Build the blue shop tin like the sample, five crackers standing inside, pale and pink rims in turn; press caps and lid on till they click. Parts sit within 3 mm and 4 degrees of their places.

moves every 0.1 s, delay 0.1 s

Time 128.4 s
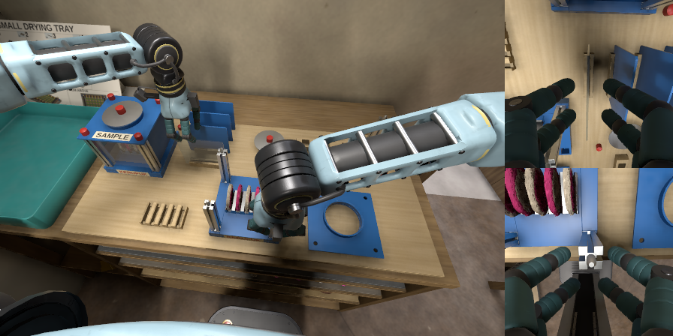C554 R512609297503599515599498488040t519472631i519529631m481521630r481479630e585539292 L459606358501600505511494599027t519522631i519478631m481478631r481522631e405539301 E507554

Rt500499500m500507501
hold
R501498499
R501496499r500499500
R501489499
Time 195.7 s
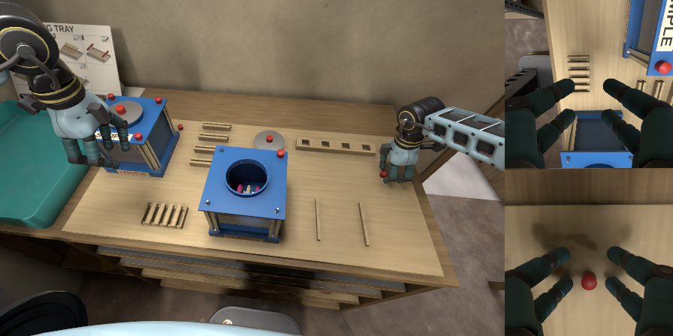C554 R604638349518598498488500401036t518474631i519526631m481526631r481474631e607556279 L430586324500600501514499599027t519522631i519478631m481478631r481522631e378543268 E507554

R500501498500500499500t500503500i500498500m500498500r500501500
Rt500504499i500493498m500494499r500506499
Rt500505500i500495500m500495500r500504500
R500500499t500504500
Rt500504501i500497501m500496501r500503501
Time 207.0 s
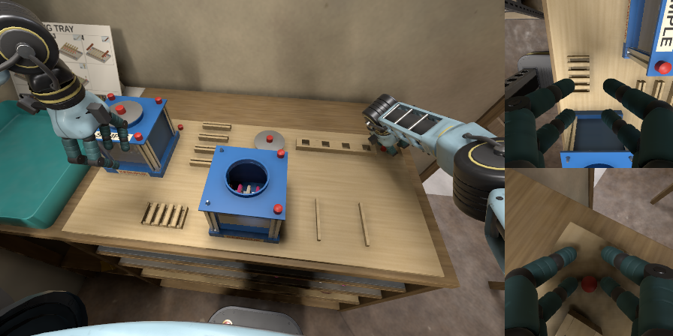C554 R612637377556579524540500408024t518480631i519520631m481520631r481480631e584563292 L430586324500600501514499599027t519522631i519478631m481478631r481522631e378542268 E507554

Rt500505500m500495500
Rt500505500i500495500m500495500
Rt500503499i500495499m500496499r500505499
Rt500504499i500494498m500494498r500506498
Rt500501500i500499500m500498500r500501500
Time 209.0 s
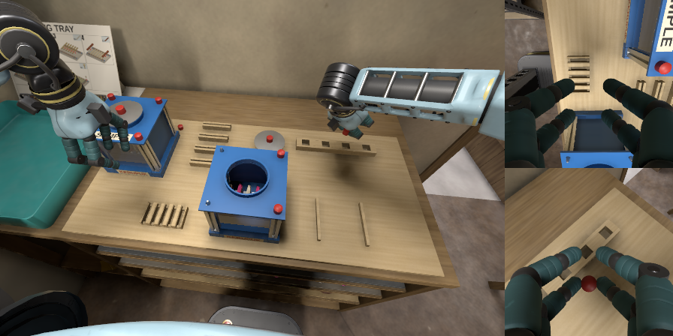C554 R564605365548578540564500423013t518485631i519515631m481515631r481485631e590538290 L430586324500600500514499599027t519522631i519478631m481478631r481522631e378542268 E507554

R420482478500486501500r500505499
R421482478500486500500
R422482478500486500500
R422482478500486500500m500495498r500505498
R422482478499486501500
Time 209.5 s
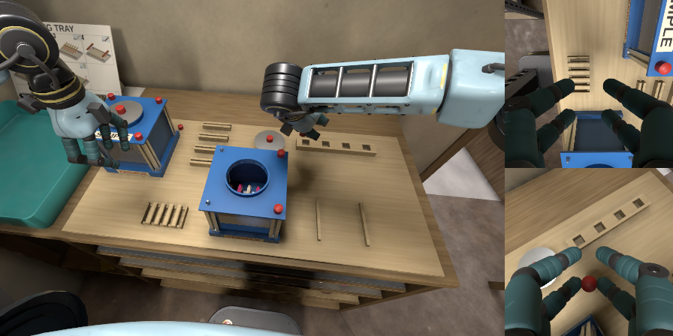C554 R532597357539578548578500437013t518485631i519515631m481515631r481485631e577534294 L430586324500600501514499599027t519522631i519478631m481478631r481522631e379542268 E507554

R422482478499486501500
R422482479500486501500r500505498
R423482479500486501500m500495499
R427484480500487501500
R434488481500488500500
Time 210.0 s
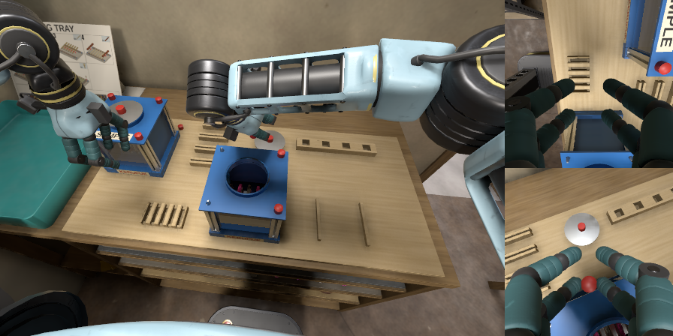C554 R500590349529579554588500453013t518485631i519515631m481515631r481485631e558532296 L430586324500600501514499599027t519522631i519478631m481478631r481522631e379542268 E507554

R451499485500491500500
R469509490501494500500
R486511495501497501500m500494498r500506498
hold
hold
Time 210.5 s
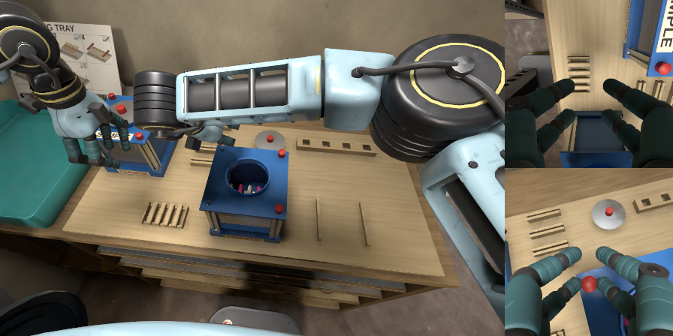C554 R483591345524579557593499462013t518485631i519515631m481515631r481485631e544534294 L431586324500600501514499599027t519522631i519478631m481478631r481522631e379542269 E507554

hold
R501500498
Rm500493498
R501503498
R502510499
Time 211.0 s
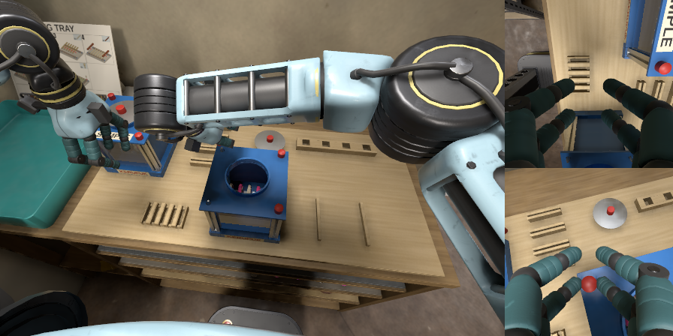C554 R483592344523579557593500463013t518485631i519515631m481515631r481485631e544534294 L431586324500600501514499599027t519522631i519478631m481478631r481522631e379542268 E507554

R502516499
R502519498
R501515498
R501509498r500507499
hold
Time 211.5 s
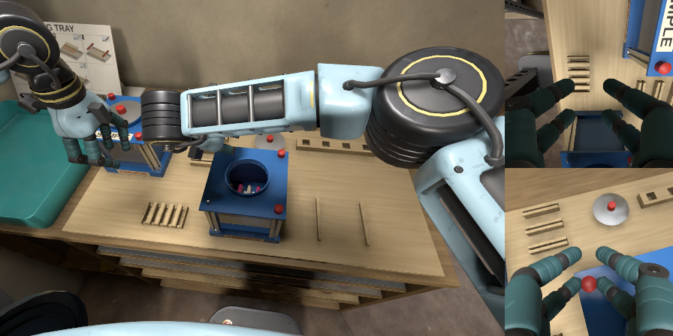C554 R483598344523579557593500462013t518485631i519515631m481515631r481485631e543536295 L431586324500600501514499599027t519522631i519478631m481478631r481522631e379542268 E507554

hold
Rr500507498
hold
Rt500495500i500505500m500498498r500501498
Rt500489500i500511500m500506498r500493498
Rm500508498r500492498
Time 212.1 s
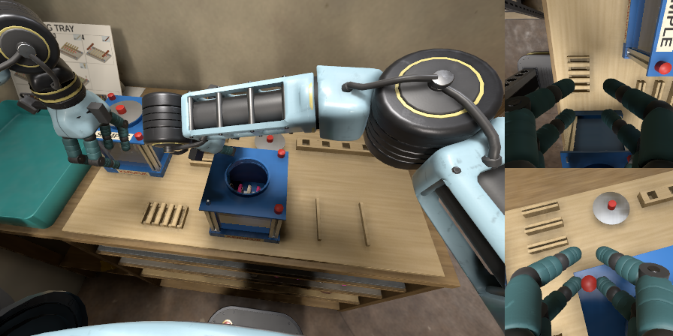C554 R483598344523579557593500463015t518484631i519516631m481515631r481485632e543537295 L431586324500600501514499599027t519522631i519478631m481478631r481522631e379542268 E507554

Rm500509499r500491499
Rm500507501
Rr500496501
Rt500499500
R501497499
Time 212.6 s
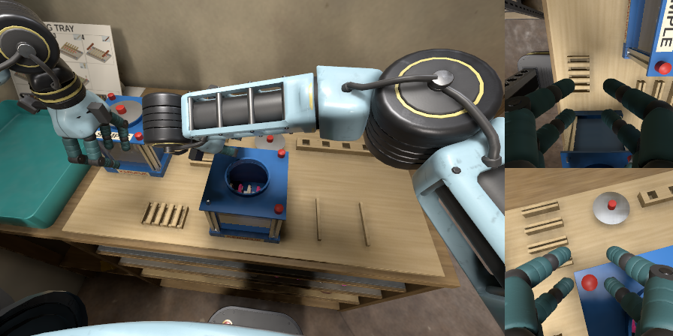C554 R483598344523579557593500463035t518474631i519526631m481525630r481475630e543537295 L431586324500600501514499599027t519522631i519478631m481478631r481522631e379542268 E507554

R501495499
R501489499
R501482499
R501474499
R501468498
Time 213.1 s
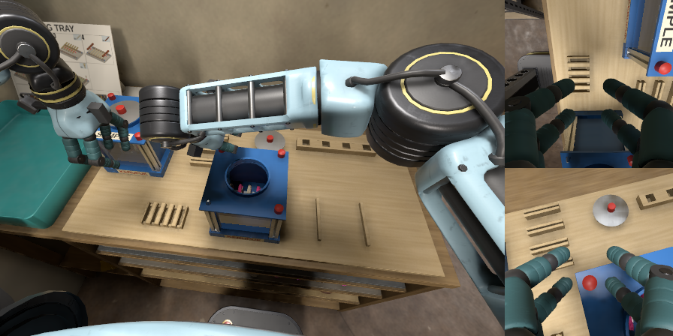C554 R483595344523579557593500463036t518474631i519526631m481526631r481474631e543536295 L431586324500600501514499599027t519522631i519478631m481478631r481522631e379542268 E507554

R501468498
R501473499
R501482499
hold
hold
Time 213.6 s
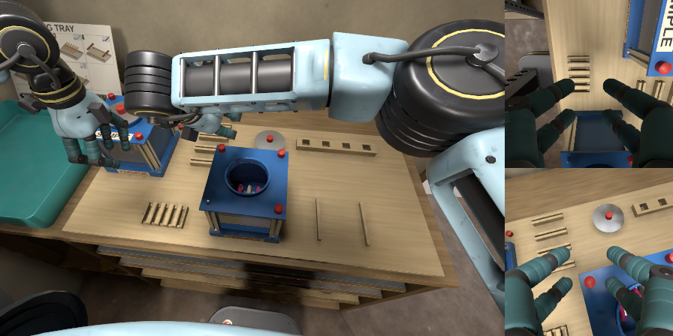C554 R483584344523579557593500463036t518474631i519526631m481526631r481474631e544530294 L431586324500600501514499599027t519522631i519478631m481478631r481522631e379542269 E507554

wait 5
R502499498
hold
hold
hold
hold
B499502496
B498508486
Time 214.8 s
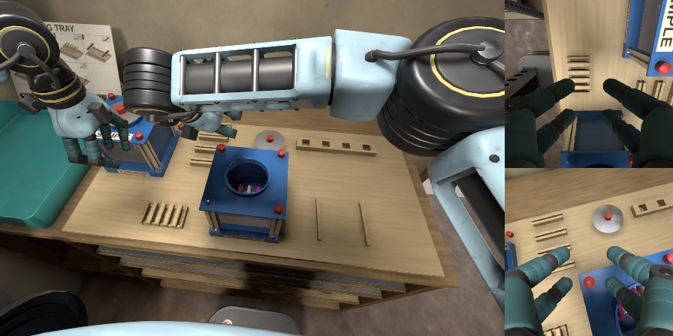C554 R483584344523579557593500463036t518474631i519526631m481526631r481474631e544530294 L431586324500600501514499599027t519522631i519478631m481478631r481522631e379542268 E507554

B496517471
B494527456
B492535443
B491540433
B490543427
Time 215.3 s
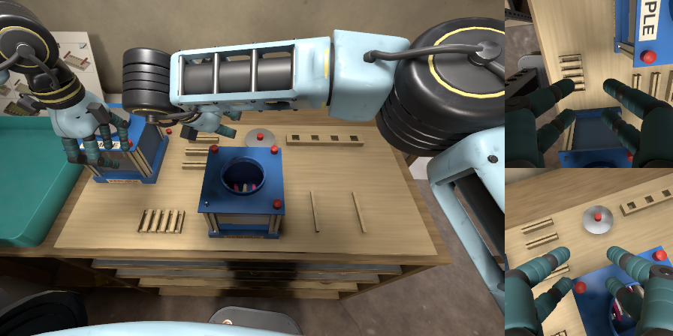C554 R483584344523579557593500463036t518474631i519526631m481526631r481474631e543530294 L430586324500600501514499599027t519522631i519478631m481478631r481522631e378542268 E507554

B490545425
B490544427
B491541432
B492536440
B493529451
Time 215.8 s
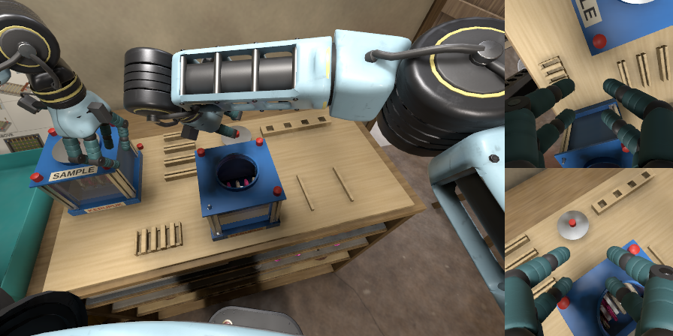C554 R483584344523579557593500463036t518474631i519526631m481526631r481474631e545530293 L431586324500600501514499599027t519522631i519478631m481478631r481522631e379542271 E507554

B495521465
B497511481
hold
hold
hold
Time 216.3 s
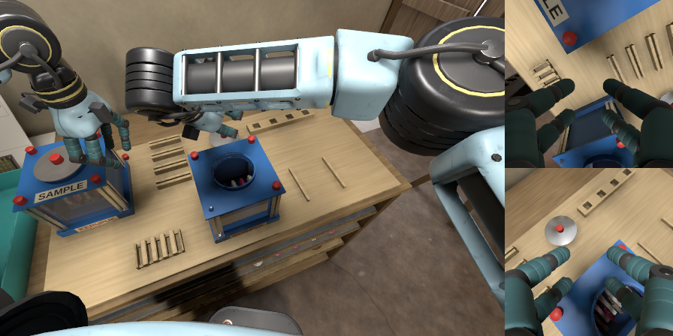C554 R484584344523579557593500463036t518474631i519526631m481526631r481474631e546530294 L431586324500600500514499599027t519522631i519478631m481478631r481522631e380542269 E507554

hold
hold
L493498507500503500500t500504499i500496500m500496500r500504500
L487495516500506500500
L476491530500510500500t500504500m500497500
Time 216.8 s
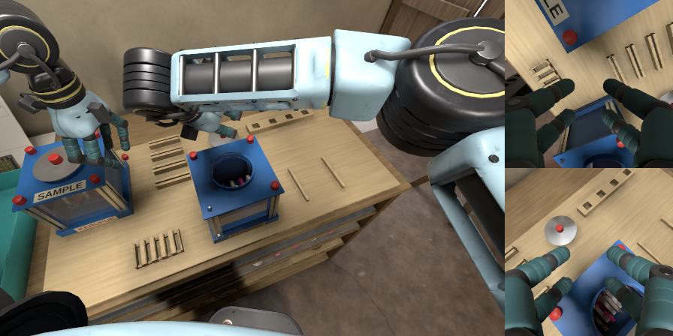C554 R483584344523579557593500463036t518474631i519526631m481526631r481474631e545530294 L430586325500600501514499599029t519522631i519478631m481477631r481522631e379542269 E507554

L467488542500514500500
L457485552500517500500
L452485559501519501500
L449488562501520501500
L449494563501521501500
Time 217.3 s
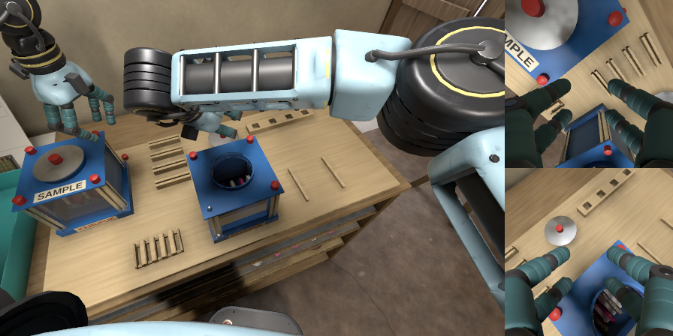C554 R483584344523579557593500463036t518474631i519526631m481526631r481474631e544530294 L416582342501600499533500595036t519526631i519474631m481474631r481526631e382539275 E507554

L450508561501520501500e528491539
L454524556502519501500e530498540
L461544547502516501500
L470561535502512502500
L481573522502508502500
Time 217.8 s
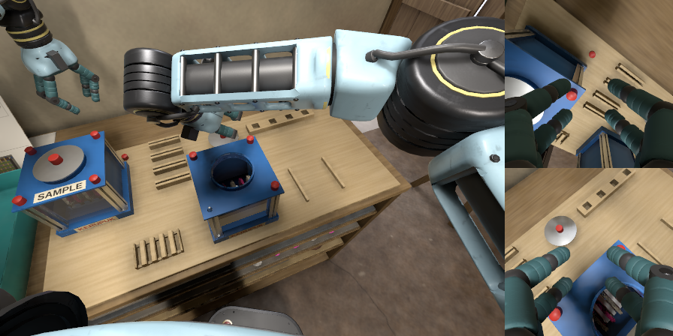C554 R483584344523579557593500463036t518474631i519526631m481526631r481474631e545530294 L397587366502600498557500582036t519526631i519474631m481474631r481526631e393537290 E507554

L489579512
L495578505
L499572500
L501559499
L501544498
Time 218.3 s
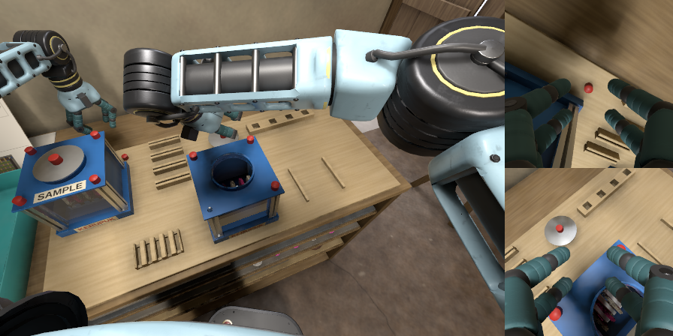C554 R483584344523579557593500463036t518474631i519526631m481526631r481474631e545530293 L392620372500600499562501578036t519526631i519474631m481474631r481526631e400551297 E507554

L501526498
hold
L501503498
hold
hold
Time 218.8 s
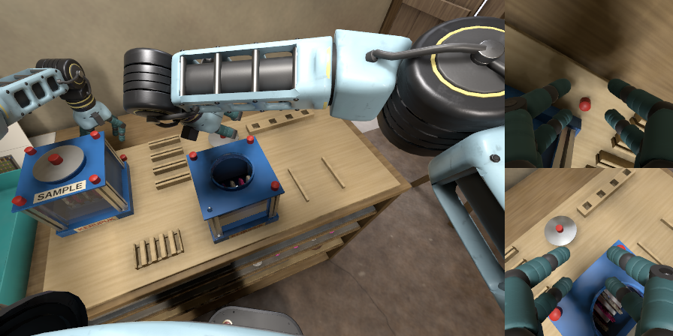C554 R483584344523579557593500463036t518474631i519526631m481526631r481474631e545530293 L392629372500600500562500578036t519526631i519474631m481474631r481526631e401554298 E507554

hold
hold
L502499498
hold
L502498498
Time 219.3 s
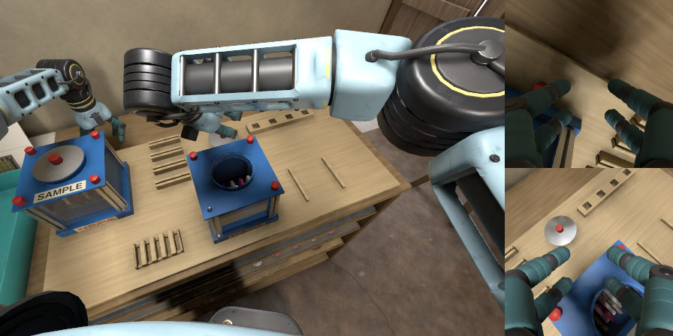C554 R483584344523579557593500463036t518474631i519526631m481526631r481474631e545530293 L392629372500600500562500578036t519526631i519474631m481474631r481526631e401554298 E507554

hold
hold
hold
L499488496500501500500
L493479494500503499500
L477473486499509499500
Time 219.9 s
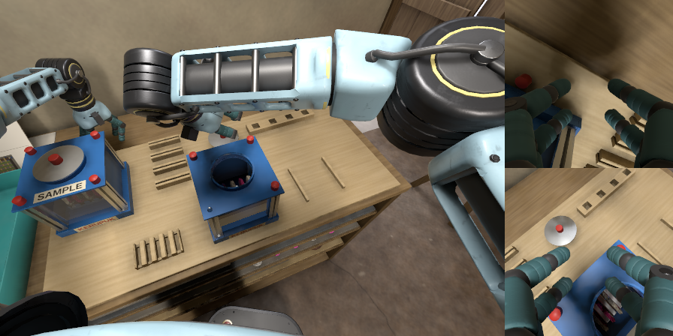C554 R483584344523579557593500463036t518474631i519526631m481526631r481474631e545530293 L392627372500600500563500578036t519526631i519474631m481474631r481526631e400553298 E507554

L461476477498515498500
L450490471497518497500
L449506470497519497500
L461519477498514498500
L478524486
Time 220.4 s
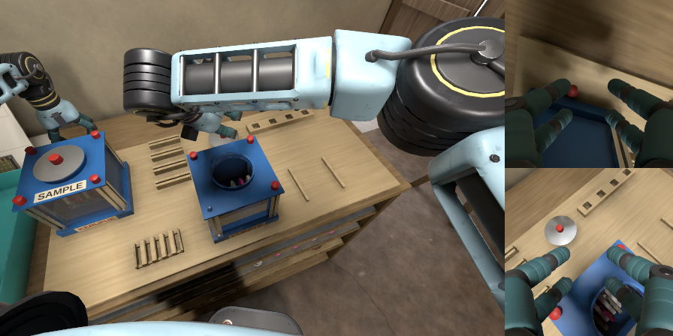C554 R483584344523579557593500463036t518474631i519526631m481526631r481474631e545530294 L375623364503600497577499563036t519526631i519474631m481474631r481526631e395551293 E507554

L491518493500504500500
L498510496
hold
L501500497500500501500
hold
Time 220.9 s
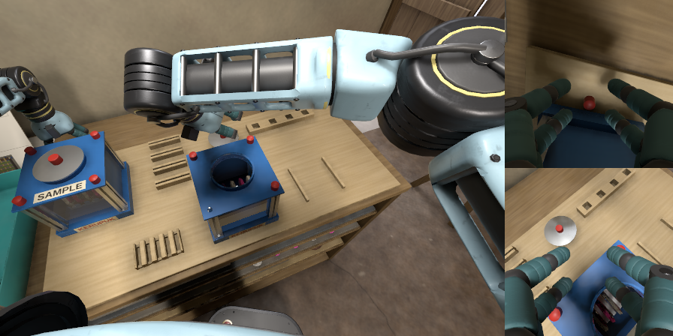C554 R483584344523579557593500463036t518474631i519526631m481526631r481474631e545530294 L371629361504600496581499559036t519526631i519474631m481474631r481526631e395555293 E507554

hold
L503509499
L504520498
L505528496
L506528493
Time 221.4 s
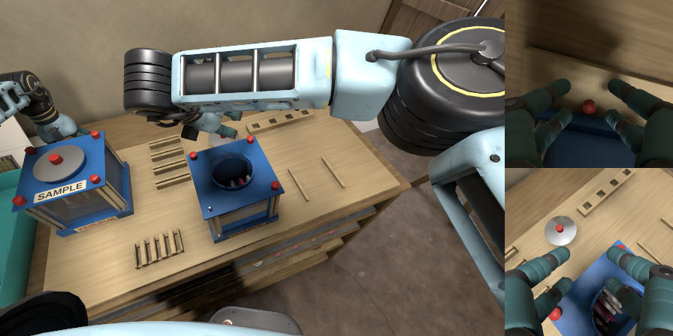C554 R483584344523579557593500463036t518474631i519526631m481526631r481474631e545530294 L372633361503600496581500559036t519526631i519474631m481474631r481526631e396556294 E507554

L508519490500500501500
L510509487
L508502489
hold
hold
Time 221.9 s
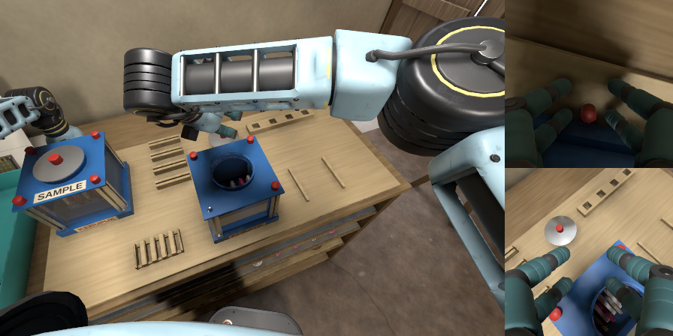C554 R483584344523579557593500463036t518474631i519526631m481526631r481474631e545530294 L374639358502600496580501559036t519526631i519474631m481474631r481526631e393558291 E507554

hold
hold
hold
R511499494498504501500 L501499497500500499500t500488500i500511500m500511500r500489500
R523499490496509502500 Lt500497499i500504499m500504499r500496499
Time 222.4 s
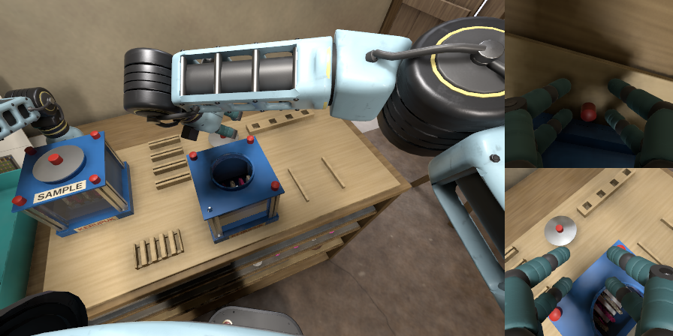C554 R483584344523579557593500462036t518474631i519526631m481526631r481474631e545530294 L374639358502600496580501559035t519526631i519475631m481474631r481525631e393558290 E507554

R540500483493516504500 Lt500496499i500502500m500503500r500497500
R554500478491521505500 L501499498t500495500i500504500m500504500r500496500
R566501473489526507500 Lt500496501i500503501r500496501
R574501470488529508500 Lt500496500r500496500
R578501469488531510500 Lt500498500i500504500m500504500r500497500
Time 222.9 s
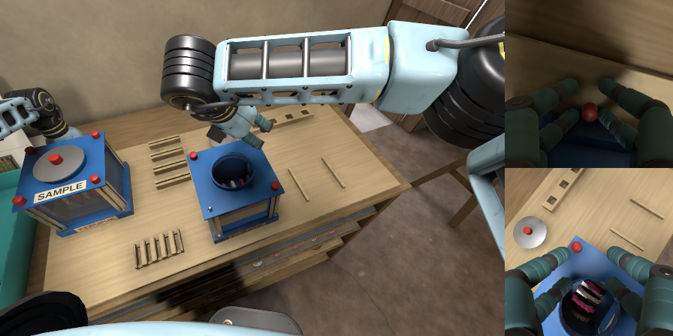C554 R501584337529586542581501441036t518474631i519526631m481526631r481474631e557529295 L374640358503600496580500559018t519517631i519482631m481482631r481518631e393558290 E507554

R580501468488532511500e572501488 Lt500496499i500505499m500504499r500495499
R580501467489533512500e575496478 Lt500499500i500503500m500502500r500498500
R581501467490533512500e576498470 Lt500498499i500503499m500504499r500495499e503497504
R580501466491533513500 L499498501t500501500i500500501m500501500r500499500
R581501466492532514500 L497497504m500502500
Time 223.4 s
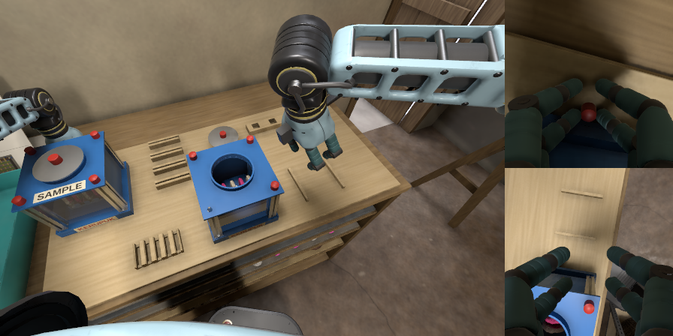C554 R533585324526595517548502412036t518474631i519526631m481526631r481474631e587529289 L374640357504600495580500559011t519514630i519486630m481484631r481515631e393558291 E507554

R581501466493532515500 L495496508t500501501r500499500
R580502466494532515500 L494495508r500498500
R576502467496531514500 L496492506m500503500
R570502469498528513500 L498489502r500497499
R557501474499523511500 L499481500
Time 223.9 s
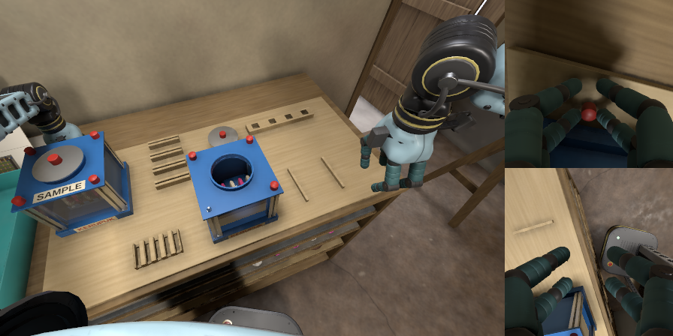C554 R563586311509600501506501400036t518474631i519526631m481526631r481474631e616536266 L371638361504600495580500559013t519515631i519485631m481484632r481516632e398559295 E507554

R543500480499517508500 L499472498m500503499
R526500488499510504500 L500456499r500497499
L501442499
R504500498500502500500 L503429498500499500500
L507422494500497500500m500504499r500496499
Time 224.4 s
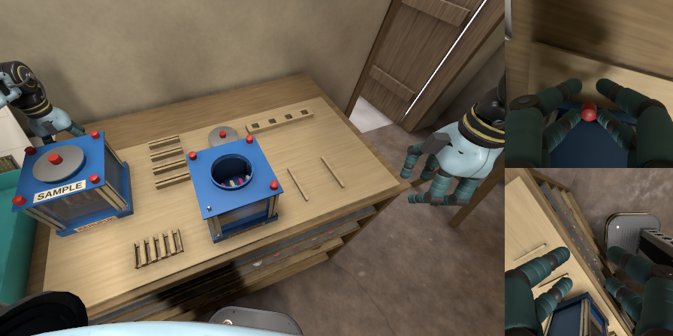C554 R577586305500600500488500401036t518474631i519526631m481526631r481474631e626541247 L371623361503600496581500559013t519515631i519486631m481484632r481516632e394553293 E507554

L517420488500494500500m500504498
L528423481499491500500
R501500498 L542435473499486499500r500496498
L554449467499482499500m500504498
L564467461499478499500
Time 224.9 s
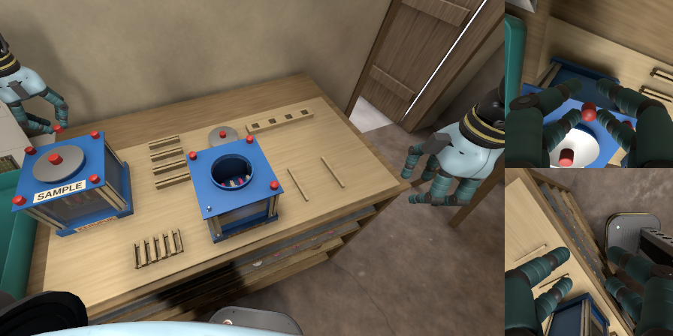C554 R577586305500600500487500401036t518474631i519526631m481526631r481474631e626542247 L381593356504600497573500568013t519515631i519486631m481485631r481515631e386542282 E507554

L570481458499476499500
L573494456499475499500r500495499
L574501455499475499500m500505499
L574505455499475499500
L575507455499475499500
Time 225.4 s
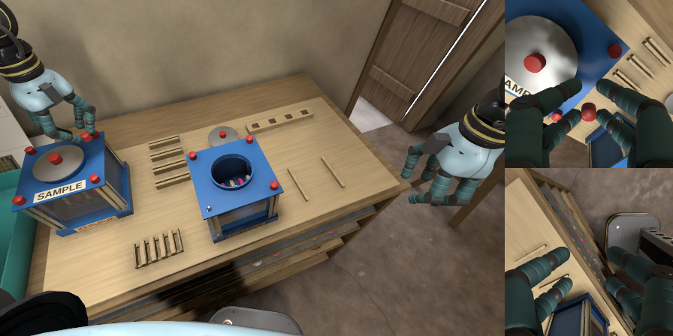C554 R577586305500600500487500401036t518474631i519526631m481526631r481474631e626542247 L408588340504600499547499588013t519515631i519486631m481485631r481515631e379543270 E507554

L575507455499475498500r500495498
L575507455499475498500e503495506
L575507455499475498500r500494498e506491514
L574507454498474498500e511487522
L574508454498474498500e517482530
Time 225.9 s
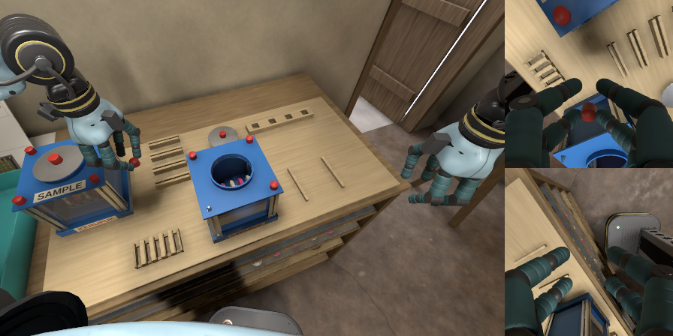C554 R577586305500600500487500401036t518474631i519526631m481526631r481474631e626542247 L438590322504600501514499599013t519515631i519486631m481485631r481515631e379543270 E507554

L573508455499475498500m500506498
L570508457499476498500
L564507460499478498500
L553506466498482498500
L540504474499487499500
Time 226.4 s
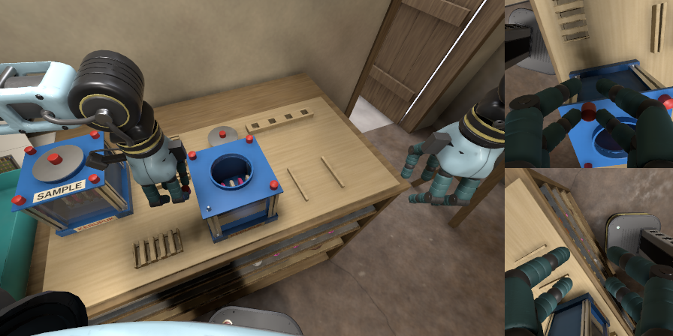C554 R577586305500600500487500401036t518474631i519526631m481526631r481474631e626542247 L468593305505600502478499598013t519515631i519486632m481485631r481515631e391533287 E507554

L524502483499492499500r500494498
Lm500507498
hold
hold
hold
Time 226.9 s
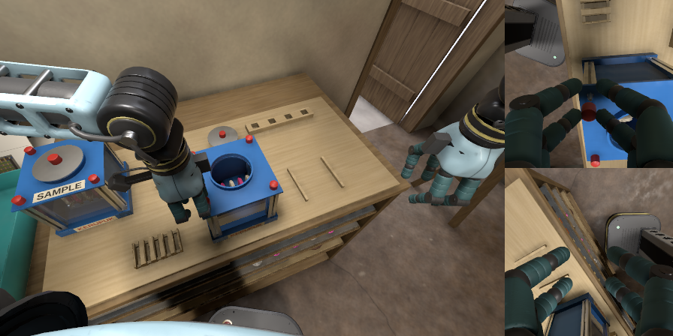C554 R577586305500600500487500401036t518474631i519526631m481526631r481474631e626542247 L474594301505600502472499596013t519515631i519486631m481485631r481515631e395531292 E507554

hold
Lr500493498
L500500499
R498499499 L499501500
R498499500
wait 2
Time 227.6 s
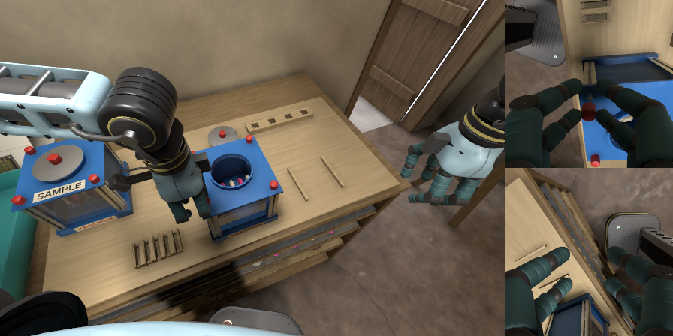C554 R577586305500600500487500401036t518474631i519526631m481526631r481474631e625541247 L474594301505600502472500596013t519515631i519486632m481485631r481515631e395531292 E507554

Lm500507497
hold
hold
hold
hold
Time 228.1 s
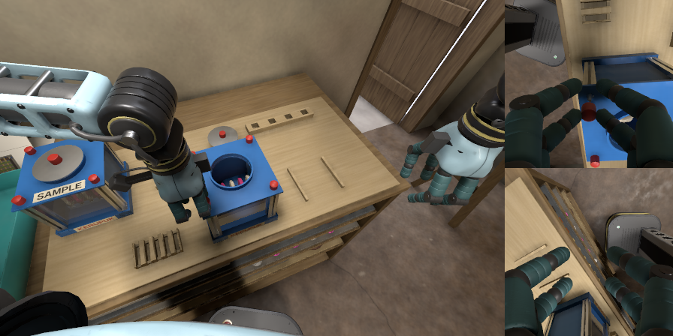C554 R577586305500600500487500401036t518474631i519526631m481526631r481474631e625541247 L474594301505600502472500596013t519515631i519486631m481485631r481515631e395531292 E507554

L499507500m500507498
L499514501500500501500
L499519501r500492497
L499518500
L499513499500500500500
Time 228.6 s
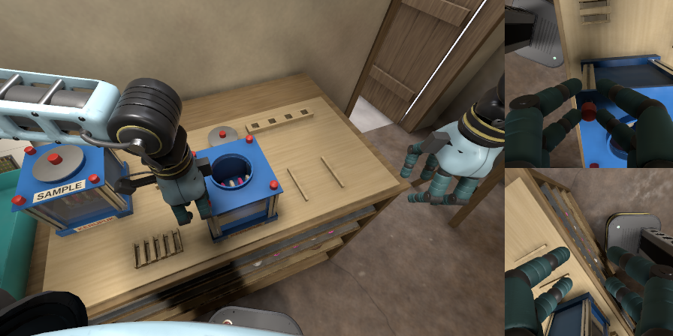C554 R577586305500600500487500401036t518474631i519526631m481526631r481474631e625541247 L474598302505600502472500596013t519515631i519486631m481485631r481515631e396533293 E507554

Lm500508497
hold
hold
hold
Lt500506500i500494500m500502498r500498498
Lt500508500i500491500m500498499r500502498
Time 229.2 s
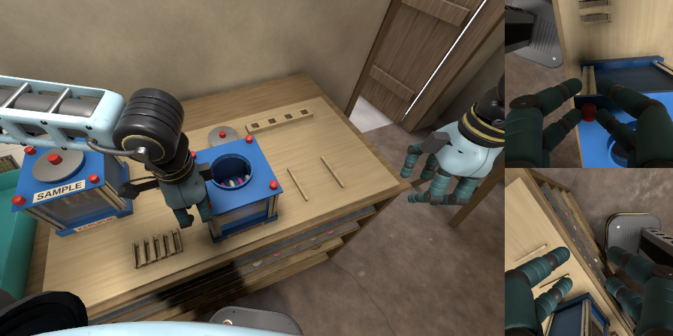C554 R577586305500600500487500401036t518474631i519526631m481526631r481474631e625541247 L474601301505600501472500596013t519515631i519485632m481485631r481515631e396534293 E507554

Lm500496498r500503498
Lt500504500m500496499r500504499
Lm500495500r500505500
L500499499m500495502r500505502
hold
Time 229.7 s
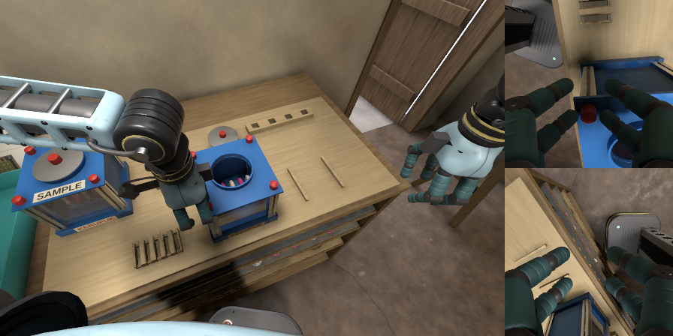C554 R577586305500600500487500401036t518474631i519526631m481526631r481474631e625541247 L474601301505600501472500596030t519523631i519477632m481480630r481520630e396534293 E507554

L500497499
L500495499
L499490499
L499485499e500491497
L499481499
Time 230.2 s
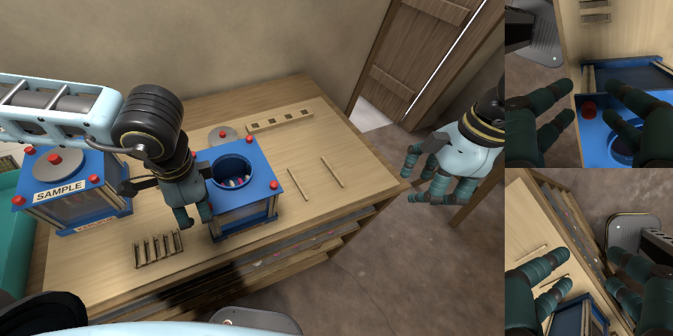C554 R577586305500600500487500401036t518474631i519526631m481526631r481474631e625541247 L474599301505600501472500596030t519523631i519477632m481477631r481523631e396534293 E507554

L500481499
L500486499
hold
hold
hold
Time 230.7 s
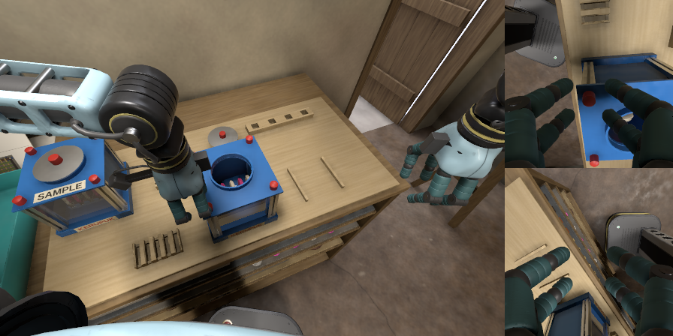C554 R577586305500600500487500401036t518474631i519526631m481526631r481474631e625542247 L474594301505600501472500596030t519523631i519477632m481477631r481523631e396531292 E507554

hold
L500501499499500504500t500494500i500506500m500506500r500495500
L500502500498500507500
L501503500497500510500t500494500i500506500m500506500r500495500
R500500499 L501503500497500510500t500494500i500506500m500506500r500495500
L501502499498500508500t500494500i500506500m500506500r500495500
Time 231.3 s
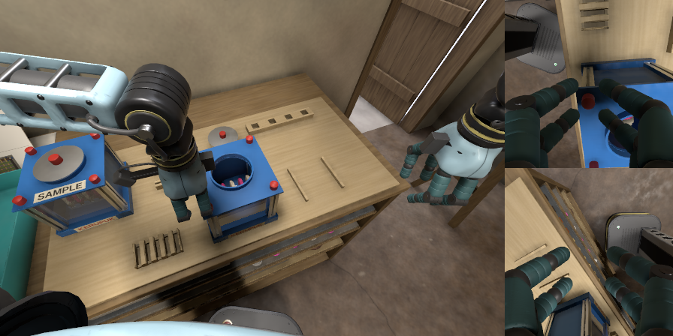C554 R577586305500600500487500401036t518474631i519526631m481526631r481474631e625542247 L474594302496600499472500596016t519516631i519483632m481484631r481517631e401529296 E507554

Lt500494500i500506500m500506500r500495500
Lt500494500i500506500m500506500r500495500
Lt500494500i500506500m500506500r500495500
Lt500494500i500506500m500506500r500495500
Li500506500m500505500r500495500
